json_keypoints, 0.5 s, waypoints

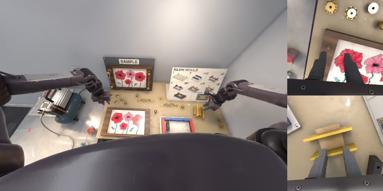R 370 -527 93, 3 13 -99, 85 -53 -4, 27. L 482 229 144, 0 0 -100, 0 -100 0, 30. Base. Camera 124 -11 790, 51 -6 -86, -13 -99 0
{"right": {"points": [367.0, -542.5, 212.0, 350.4, -514.9, 94.0, 390.4, -540.1, 92.0]}, "left": {"points": [482.3, 228.6, 264.1, 481.8, 204.2, 144.0, 481.8, 254.1, 144.2]}, "base": [0.0, 0.0, 0.000]}

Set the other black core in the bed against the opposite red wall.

{"right": {"points": [402.9, -632.8, 204.4, 385.1, -617.3, 84.3, 421.4, -647.7, 84.4]}, "left": {"points": [482.5, 229.0, 264.0, 481.9, 204.5, 143.9, 481.8, 254.4, 144.1]}, "base": [-0.1, -0.2, 0.000]}
